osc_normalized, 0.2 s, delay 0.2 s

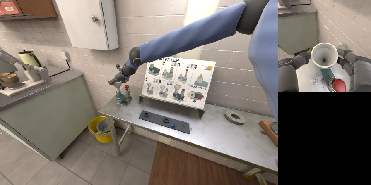R 803 259 199, 54 53 -65, 70 -71 0, 72, tips 0 -48 176, 15 46 178, -15 47 178. Camera 145 7 564, 82 9 -57, 11 -99 0

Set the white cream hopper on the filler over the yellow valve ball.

[0.002, 0.003, -0.045, 0.000, 0.000, 0.000, 0.26, 0.000, 0.037, -0.007, 0.000, -0.029, -0.004, 0.000, -0.030, -0.004]
